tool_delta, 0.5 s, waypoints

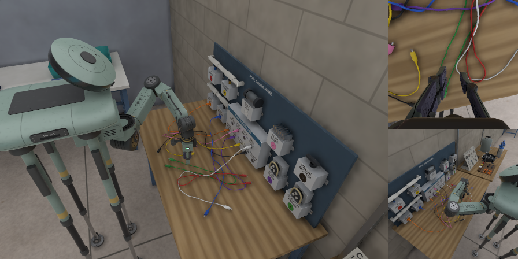R -38 978 945, 0 100 1, 6 1 -100, 30. Base. Camera 1072, 0 63 77, 100 0 0

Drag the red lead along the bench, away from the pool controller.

R510601524499500471500 B500500500
